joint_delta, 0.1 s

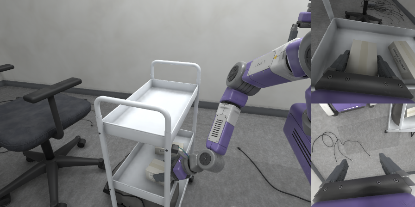R joints -38 48 -10 78 -11 65 35, 476 67 820, 0 0 -100, 0 100 0, 94. L joints 27 106 -45 100 -147 60 50, 168 544 378, 17 80 -58, 98 -21 0, 78. Torso joints 27. Camera -383 400 977, 85 25 -46, 28 -96 -2

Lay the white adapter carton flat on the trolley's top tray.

L489496501513525512495497
